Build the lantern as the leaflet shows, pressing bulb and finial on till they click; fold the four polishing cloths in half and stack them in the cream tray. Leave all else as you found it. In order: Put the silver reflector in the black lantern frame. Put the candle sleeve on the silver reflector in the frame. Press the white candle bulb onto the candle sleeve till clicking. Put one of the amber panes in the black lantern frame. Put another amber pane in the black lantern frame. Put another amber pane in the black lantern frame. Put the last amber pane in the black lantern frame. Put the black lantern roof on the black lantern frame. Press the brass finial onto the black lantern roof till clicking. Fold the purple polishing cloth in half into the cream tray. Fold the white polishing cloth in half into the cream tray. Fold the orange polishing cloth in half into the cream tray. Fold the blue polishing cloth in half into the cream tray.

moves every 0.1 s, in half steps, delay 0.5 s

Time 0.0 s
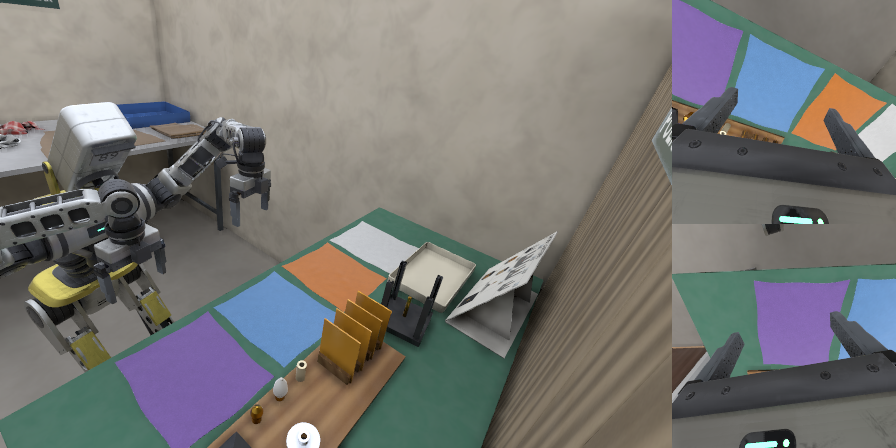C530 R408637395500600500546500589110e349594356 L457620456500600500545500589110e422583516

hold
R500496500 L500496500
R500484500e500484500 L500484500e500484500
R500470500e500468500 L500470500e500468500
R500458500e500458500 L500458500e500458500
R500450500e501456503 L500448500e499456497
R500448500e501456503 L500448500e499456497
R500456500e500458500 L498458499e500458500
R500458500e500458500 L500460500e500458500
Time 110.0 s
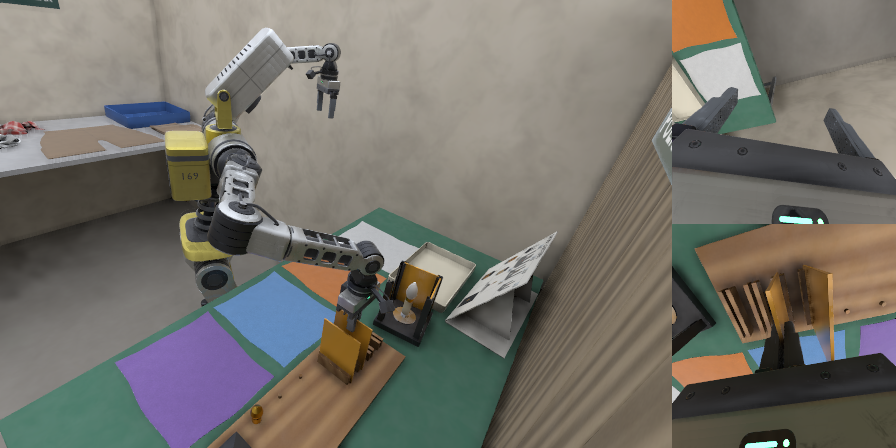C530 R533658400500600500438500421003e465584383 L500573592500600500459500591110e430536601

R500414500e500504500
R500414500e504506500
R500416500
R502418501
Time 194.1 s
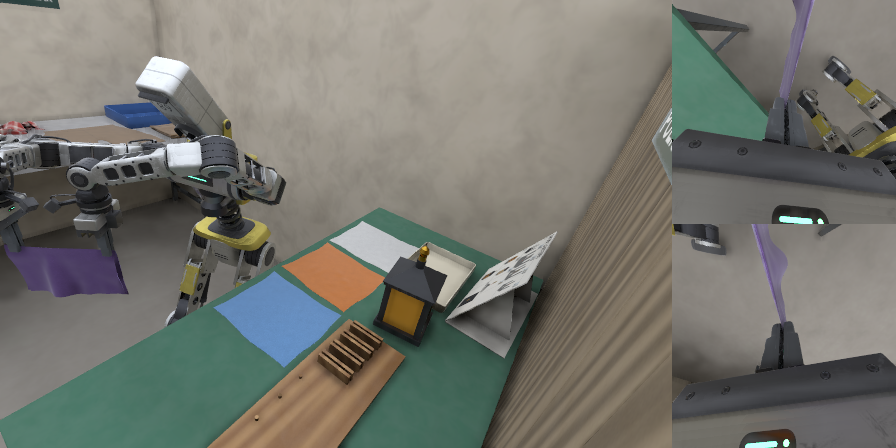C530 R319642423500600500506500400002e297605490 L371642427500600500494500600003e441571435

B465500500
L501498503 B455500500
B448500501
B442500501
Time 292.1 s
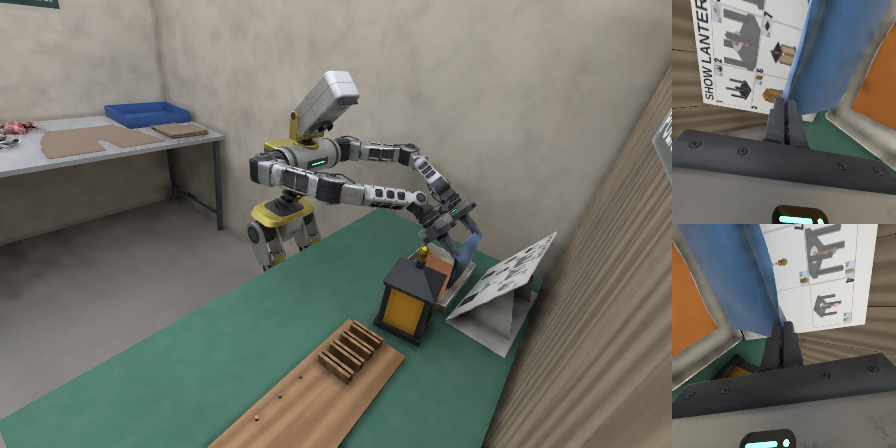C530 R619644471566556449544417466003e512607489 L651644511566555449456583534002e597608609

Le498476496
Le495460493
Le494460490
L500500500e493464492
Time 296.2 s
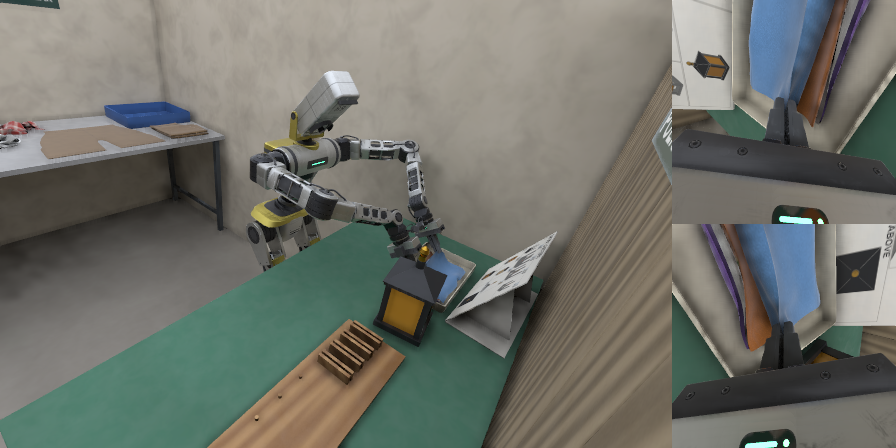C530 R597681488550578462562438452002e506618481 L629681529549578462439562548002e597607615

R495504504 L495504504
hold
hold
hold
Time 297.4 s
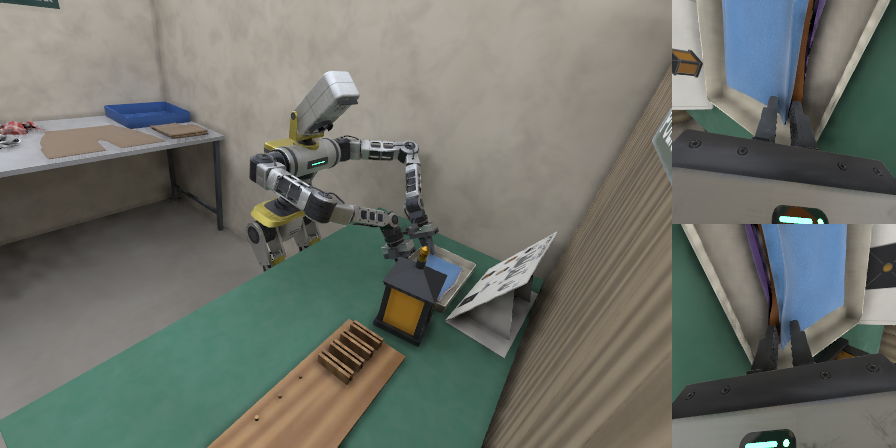C530 R592686492546582465565442450016e505619481 L624686532545582464436558550016e597608616

R484466512512500516500 L484466512512500516500
R483460513514500520500 L483460513514500520500
R487462511513500517500 L487462511513500517500
R491470508511500513500 L490470506513500514500
R494482506507500511500 L494480503508500509500
R496488502505500507500 L496488502505500507500
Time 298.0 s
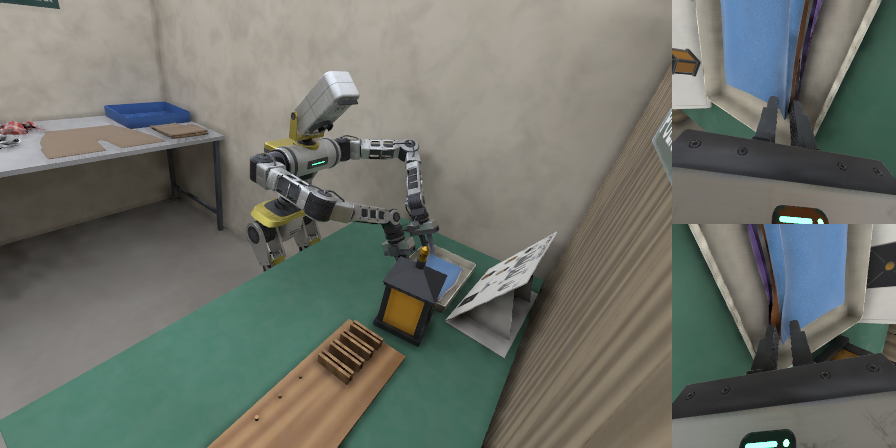C530 R590681493540586470568450447016e505617480 L622682534540586469432550553016e597604616

hold
hold
hold
L500500500
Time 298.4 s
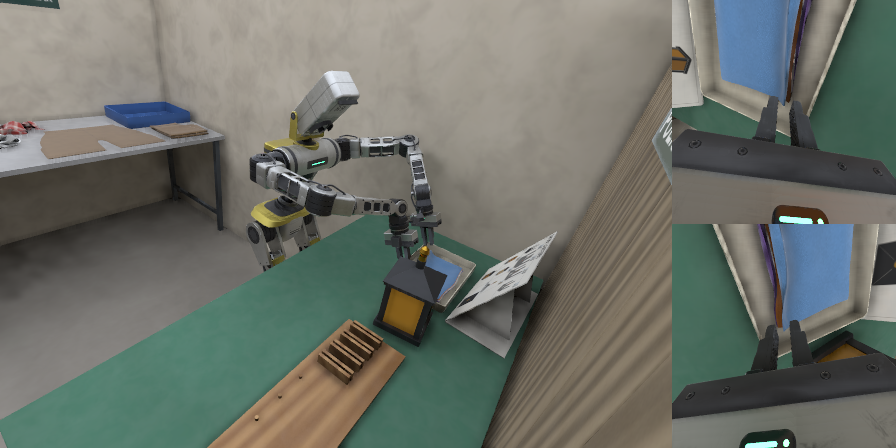C530 R588675495530593477573462443016e506613481 L620675535530593477427538557016e596600616

R498500499500500500540 L500500500500500500540
R488498500502500501540 L500500496501506498540
R476494502501500503540 L498498492505514496540
R461490503502498504540 L496498486507522492520
R451488502504498505540 L496496482508528493500e497490485
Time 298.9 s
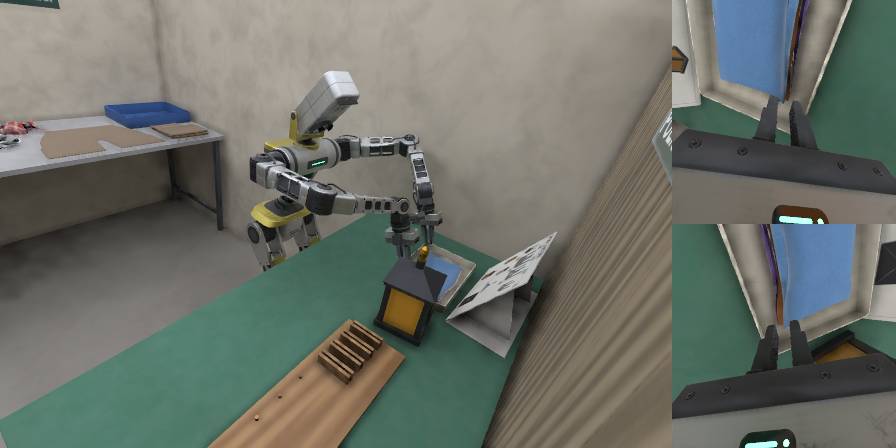C530 R588674495529593478574464443016e506613481 L620674536528593478427536558016e596600616

R448488503504498505525 L496496482508530493500
R448488503503498506500 L496496482509530492500
R446486502503498506500 L496498482509530492500
R446486502506498506500 L496498482509530492500
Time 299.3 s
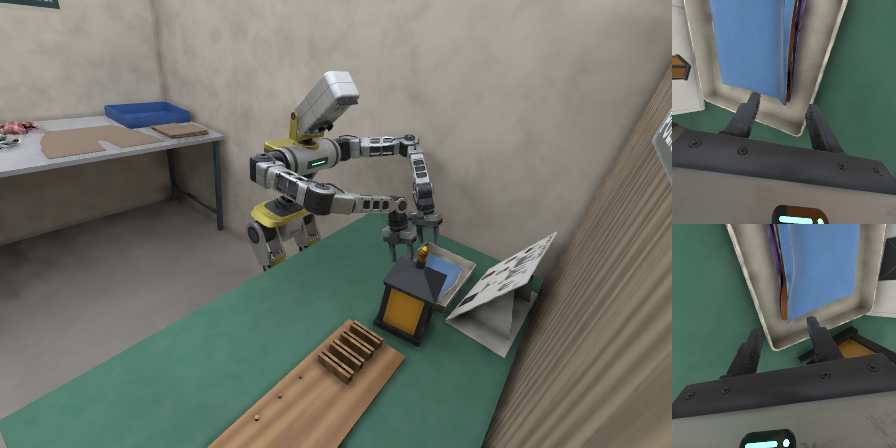C530 R583673495528594479575465443085e502612478 L619674534529593478434536565076e596600614

R447488500506498506500 L495496481509530492500
R447488495503498506500 L496496482508528493500
R447488493503498506500 L496498482508530493500
R448488491 L495498481509530492500
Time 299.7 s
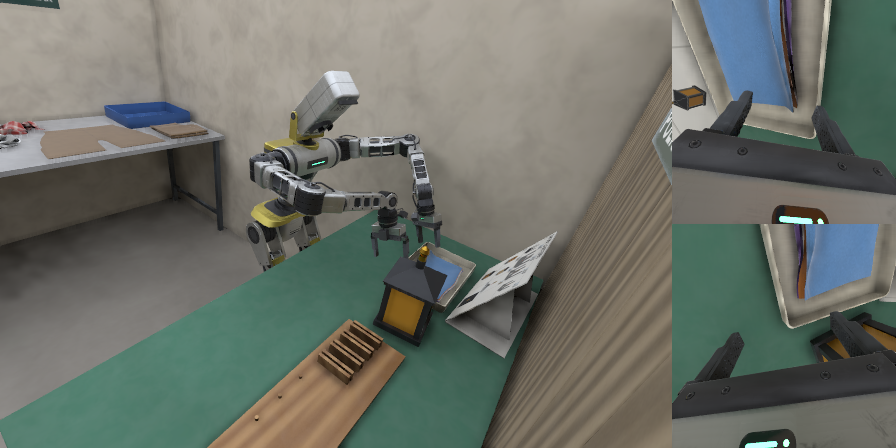C530 R571670496524595482577470443110e495609471 L619673530529593477453534581076e595599610

R450488488502498504500 L496500479508530491500
R450488488503498506500 L497500477508530491500
R451486486503498506500e458484485 L498502478509528492500
R449486485504498505500 L499502477509528492500e493494475
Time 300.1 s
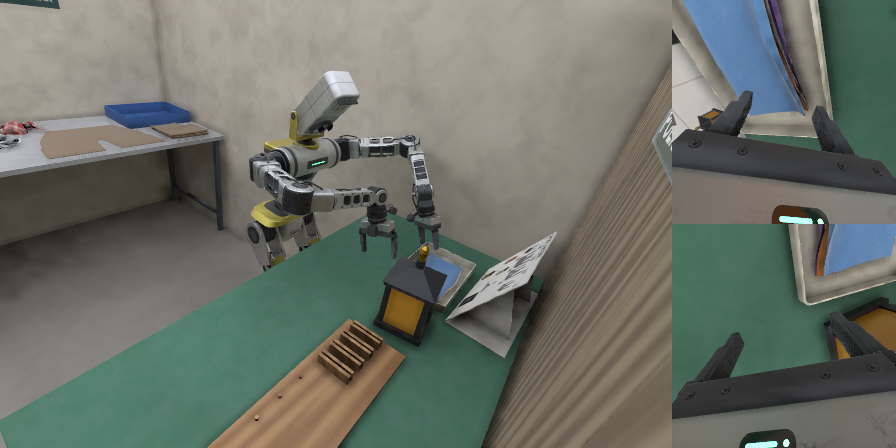C530 R559667495521597486579475444110e486607466 L618673526529593477475531592076e595598606

R449488485504498505500 L498502478509530492500e494494478
R448488487502498505500 L498502476509530492500
R448488487502498505500 L498506476509530492500
R449488485503498506500 L499502477509530492500
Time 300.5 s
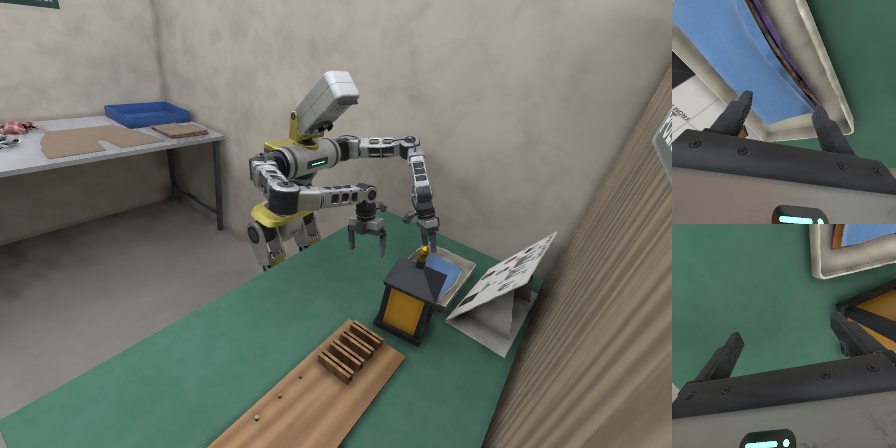C530 R548664493518598488580479444110e477605462 L617673521531592477498525597076e594599602

R449488485504498505500 L498502478509528492500
R451488486502498504500 L498504478508528491500
R448488487502498505500 L498504476508530491500
R449486485503498506500 L498502476509530492500
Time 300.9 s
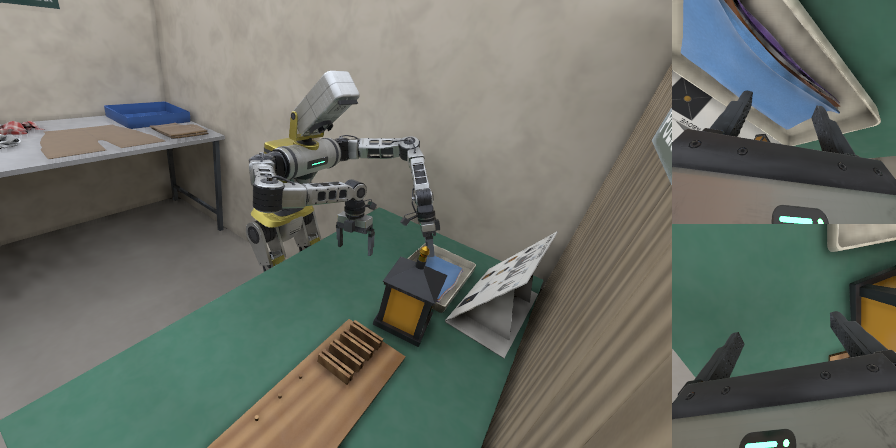C530 R537661489515598490582482445110e466604459 L617673516531592476522517596076e593599597

R452488487504498505500 L498502478509528492500
R457490487502498504500 L499502481508524493500
R468492491502498504500 L499502486506518494500
R478494494 L499502490502512497500
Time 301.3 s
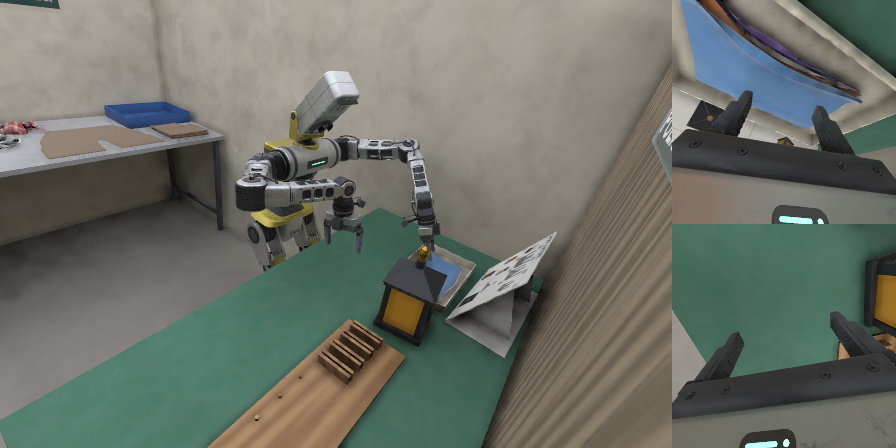C530 R525659486511599493583486446110e455604458 L616674511532591475544509590076e592600592

L500502496501506498500
hold
hold
hold
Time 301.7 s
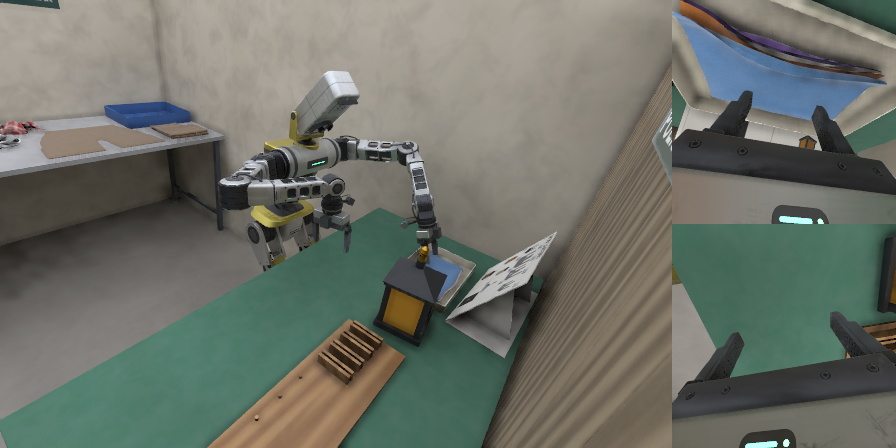C530 R516656484509600495584490447110e445604458 L616674507533591475559501580076e590601588

L501504503502500501514
L502512505
L503520506501500503500
L504524509502500504500
L506524510502500504500
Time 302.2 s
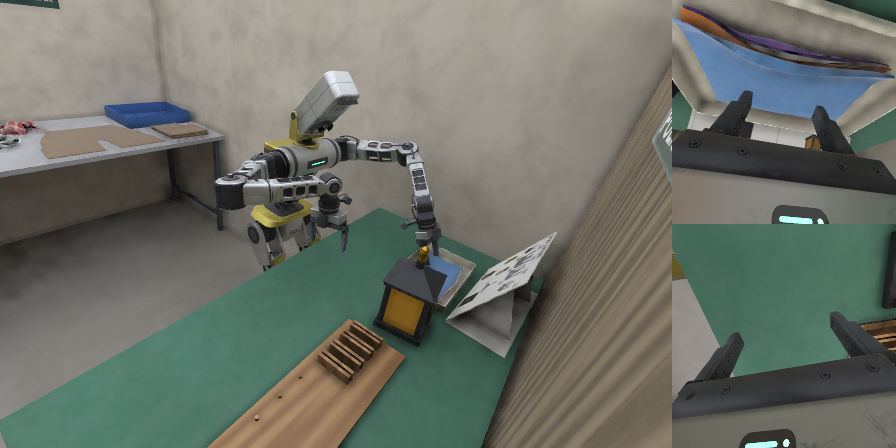C530 R515656483508600496584491447110e444604458 L616675506533591475562500579076e590601588

L504524509502500504500
L501522510502500504500
L496520511504500505500
L488516514507500508500
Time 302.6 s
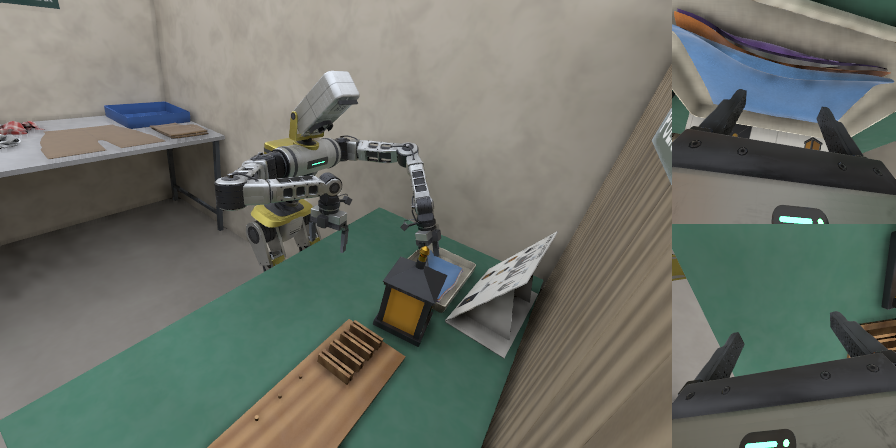C530 R515656483508600496584491447110e444604458 L616678507531592476562500579090e591603588

L482512515507500511500
L482512515511500513500
L483514513512500516500
L486512508511500513500
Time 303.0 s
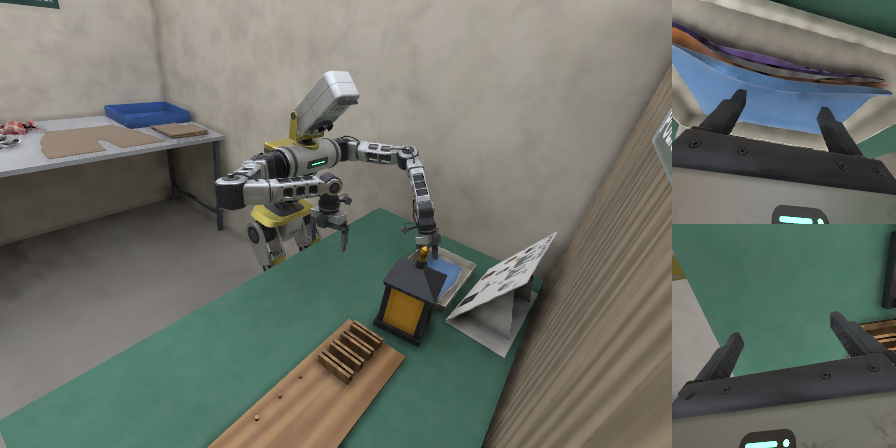C530 R515656483508600496584491447110e444604458 L617683510528593478562500579090e591606588

L492506507508500509500
L495504504
hold
hold
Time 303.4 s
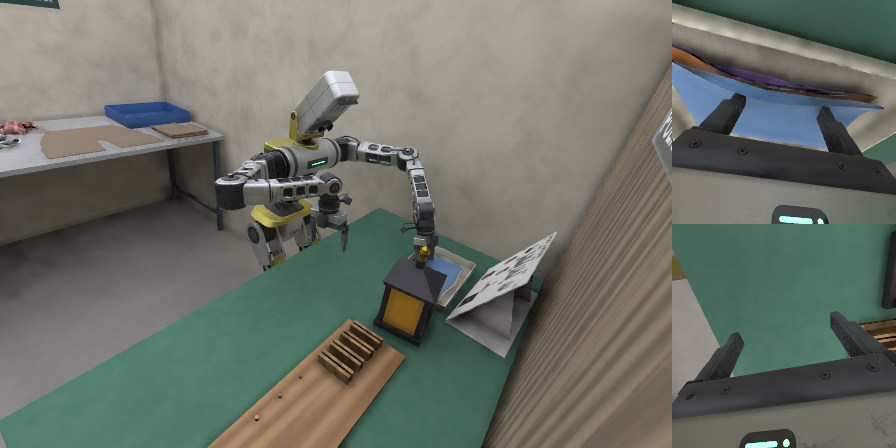C530 R515656483508600496584491447110e444604458 L613686513520597485562500579090e591608588

hold
L500502500
L500504500
L501506498
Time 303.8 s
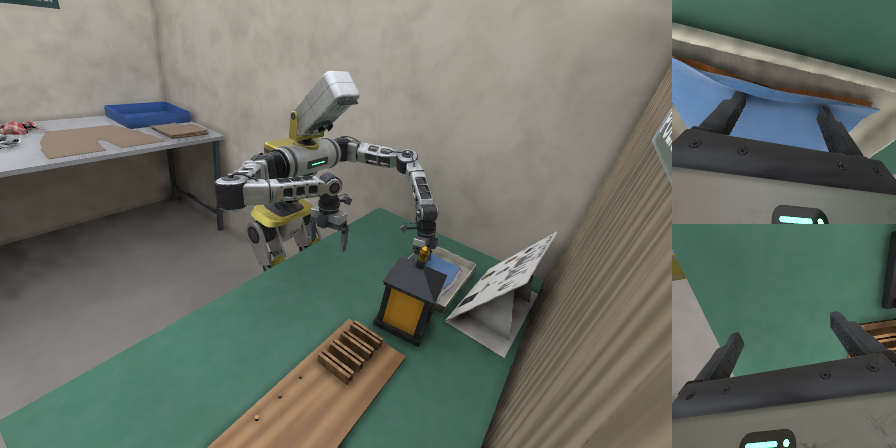C530 R515656483508600496584491447110e444604458 L612687514514598489562500579090e591609587

L501506498
L501506498
L501506498
hold
L502502501
